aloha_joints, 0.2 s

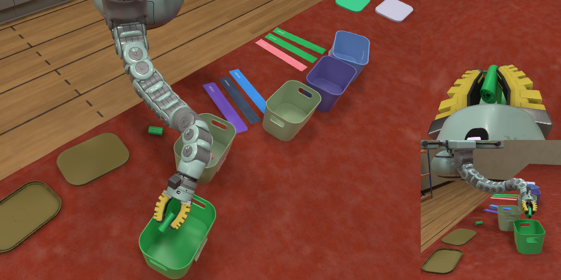R joints -21 20 -11 12 121 26 51, 803 173 244, 77 -34 -53, -36 -93 8, 20. Torso joints 619. Camera 1215 203 1099, -63 7 -78, -1 100 10
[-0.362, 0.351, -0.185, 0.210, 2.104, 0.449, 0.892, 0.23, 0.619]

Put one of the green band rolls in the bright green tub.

[-0.364, 0.352, -0.184, 0.210, 2.107, 0.449, 0.889, 0.20, 0.597]
